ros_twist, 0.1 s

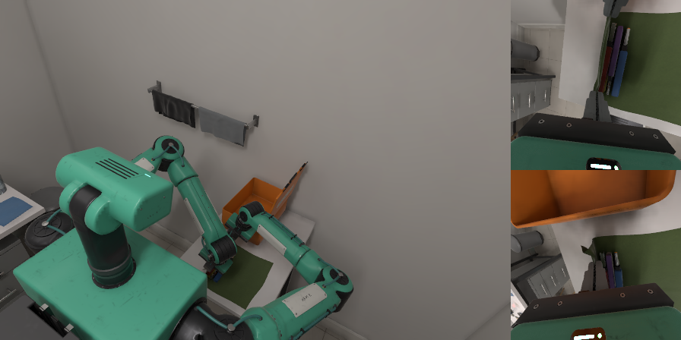R 558 20 83, 0 35 -94, 1 -94 -35, 2. L 408 17 87, 20 35 -92, 0 -93 -36, 3. Base. Camera -138 -368 1063, 72 33 -61, 49 -87 10

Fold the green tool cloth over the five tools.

right_twist: {linear: {x: 0.001, y: -0.057, z: -0.010}, angular: {x: 0.29, y: 0.01, z: 0.00}}
right_gripper: {position: 0.000}
left_twist: {linear: {x: 0.001, y: -0.060, z: -0.014}, angular: {x: 0.25, y: 0.01, z: 0.00}}
left_gripper: {position: 0.003}
cmd_vel: {linear: {x: 0.000, y: 0.000}, angular: {z: 0.00}}
